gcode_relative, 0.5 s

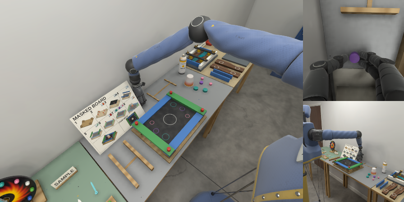R 934 -307 907, 1 0 -100, -98 20 -1, 30, tips 0 -27 176, 15 25 178, -15 26 178. Base. Camera 375 257 1773, 41 -53 -74, -83 -55 -7

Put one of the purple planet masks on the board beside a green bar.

G91 G1 X0.0 Y0.0 Z0.0 A0.0 B0.0 C0.0 S9.2
M100 (thumb) 0.0 0.3 0.7
M100 (index) 0.0 -0.6 -0.1
M100 (middle) 0.0 -2.8 0.0
